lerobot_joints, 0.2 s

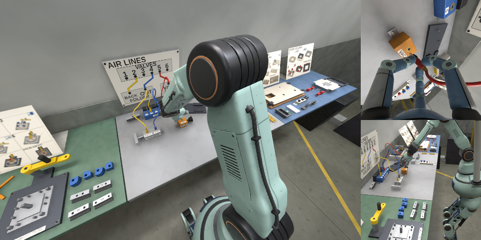R joints -8 23 114 -78 33 128, 540 -58 971, 46 -46 -76, 43 -63 64, 15, tips 0 -21 147, 12 3 143, -12 4 143. Torso joints 273. Base. Head -25 48. Camera 44 177 1521, 61 -28 -74, -42 -91 0
{"j1.pos": -7.5, "j2.pos": 22.7, "j3.pos": 113.9, "j4.pos": -78.2, "j5.pos": 32.8, "j6.pos": 128.1, "grip.pos": 10, "thumb_x.pos": 0.0, "thumb_y.pos": -20.9, "thumb_z.pos": 147.0, "index_x.pos": 12.1, "index_y.pos": 3.2, "index_z.pos": 142.7, "middle_x.pos": -12.4, "middle_y.pos": 3.5, "middle_z.pos": 142.5, "t1.pos": 273.4, "forward.pos": 0.0, "left.pos": 0.0, "turn_left.pos": 0.0, "pan.pos": -25.0, "tilt.pos": 48.1}

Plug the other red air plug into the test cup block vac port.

{"j1.pos": -6.6, "j2.pos": 24.0, "j3.pos": 113.9, "j4.pos": -83.8, "j5.pos": 33.0, "j6.pos": 133.0, "grip.pos": 0, "thumb_x.pos": 0.0, "thumb_y.pos": -20.6, "thumb_z.pos": 146.8, "index_x.pos": -0.8, "index_y.pos": 2.0, "index_z.pos": 136.2, "middle_x.pos": 0.8, "middle_y.pos": 1.5, "middle_z.pos": 135.8, "t1.pos": 273.5, "forward.pos": 0.0, "left.pos": 0.0, "turn_left.pos": 0.0, "pan.pos": -24.9, "tilt.pos": 48.0}
